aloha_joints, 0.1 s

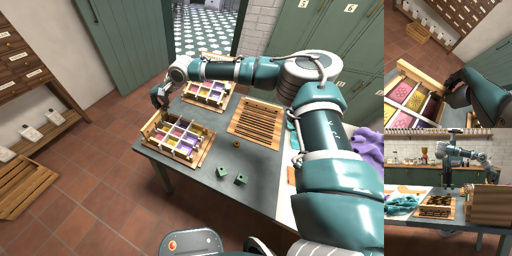R joints 98 23 -105 85 96 -43 3, 602 72 123, 0 -1 -100, 54 84 -1, 7, tips 15 36 124, 24 59 125, 6 59 125, -10 40 61, -20 37 57. Torso joints 639. Base. Camera 130 -9 554, 62 -6 -78, -10 -99 0
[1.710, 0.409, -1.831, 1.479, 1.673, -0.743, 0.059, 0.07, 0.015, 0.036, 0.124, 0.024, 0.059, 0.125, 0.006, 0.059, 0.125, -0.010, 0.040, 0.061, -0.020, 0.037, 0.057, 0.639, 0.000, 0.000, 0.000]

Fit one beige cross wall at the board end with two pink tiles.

[1.696, 0.410, -1.829, 1.476, 1.670, -0.731, 0.053, 0.00, 0.017, 0.050, 0.119, 0.023, 0.051, 0.123, 0.005, 0.051, 0.122, -0.010, 0.040, 0.062, -0.019, 0.037, 0.057, 0.639, 0.000, 0.000, 0.000]
